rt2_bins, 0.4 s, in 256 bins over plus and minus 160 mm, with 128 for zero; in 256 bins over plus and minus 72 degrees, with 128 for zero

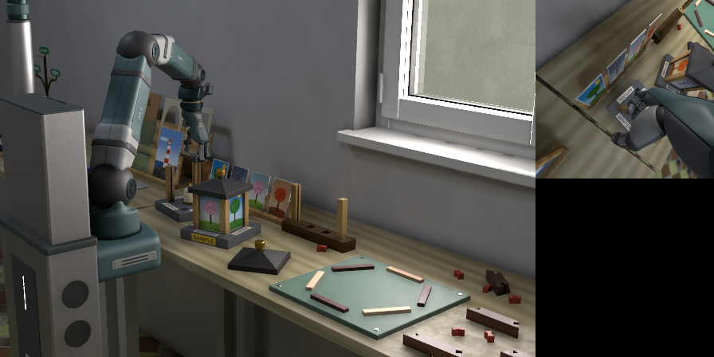R 494 336 154, -2 60 -80, 1 -80 -60, 27, tips 15 30 124, 23 72 97, 5 72 102. Base. Camera -761 -1630 710, 60 76 -26, 79 -62 1

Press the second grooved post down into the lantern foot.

0 129 127 118 128 128 128 182 128 128 128 128 128 128 128 128 128 128 128 128
